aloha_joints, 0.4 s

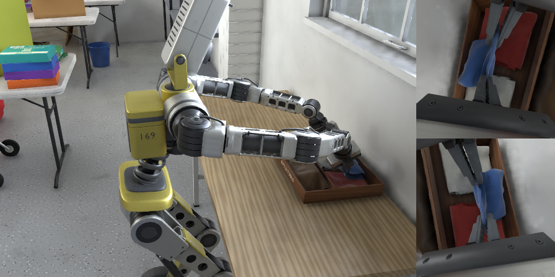R joints 84 17 -107 59 -89 36 -47, 649 -43 62, 46 36 -81, 88 -6 47, 9. L joints 73 16 -80 57 69 -53 -56, 651 47 67, 44 -31 -84, -88 6 -48, 3. Torso joints 322. Base. Camera -134 -1190 866, 20 86 -47, 97 -22 0
[1.266, 0.273, -1.388, 0.997, 1.207, -0.928, -0.977, 0.03, 1.474, 0.289, -1.866, 1.035, -1.560, 0.624, -0.815, 0.08, 0.322, 0.000, 0.000, 0.000]

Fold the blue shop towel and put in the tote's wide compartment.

[1.255, 0.285, -1.389, 1.021, 1.228, -0.981, -0.968, 0.00, 1.471, 0.300, -1.864, 1.063, -1.537, 0.662, -0.812, 0.05, 0.322, 0.000, 0.000, 0.000]
